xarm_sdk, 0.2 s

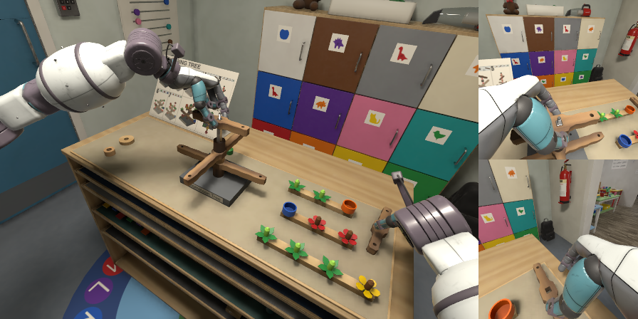R 855 -463 77, 43 30 -85, 57 -82 0, 40, tips 21 16 153, 22 100 155, 9 54 93. L 824 75 247, -2 -53 -85, -100 4 0, 20, tips 22 -29 153, 24 -83 155, 9 -56 79. Base. Camera 277 -255 572, 73 34 -59, 46 -88 7
right.set_servo_cartesian([855.3, -462.5, 76.6, -180.0, -31.5, 34.4])
right.set_gripper_position(289)
right.move_thumb(21.1, 16.1, 153.1)
right.move_index(21.6, 99.6, 154.6)
right.move_middle(8.7, 54.3, 92.7)
left.set_servo_cartesian([823.7, 75.0, 247.2, 179.9, -32.0, -92.0])
left.set_gripper_position(141)
left.move_thumb(22.1, -29.4, 152.8)
left.move_index(23.6, -83.5, 154.5)
left.move_middle(8.8, -55.8, 78.8)
base.move(0.0, 0.0, 0.0)

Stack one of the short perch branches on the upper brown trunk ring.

right.set_servo_cartesian([855.4, -462.4, 76.8, -180.0, -31.5, 34.4])
right.set_gripper_position(292)
right.move_thumb(21.2, 15.8, 153.1)
right.move_index(21.7, 99.8, 154.6)
right.move_middle(8.7, 54.3, 92.9)
left.set_servo_cartesian([823.9, 74.9, 216.6, 179.9, -32.1, -92.0])
left.set_gripper_position(31)
left.move_thumb(24.4, -52.4, 146.7)
left.move_index(26.6, -61.6, 148.0)
left.move_middle(8.8, -55.0, 79.5)
base.move(0.1, -0.1, 0.0)
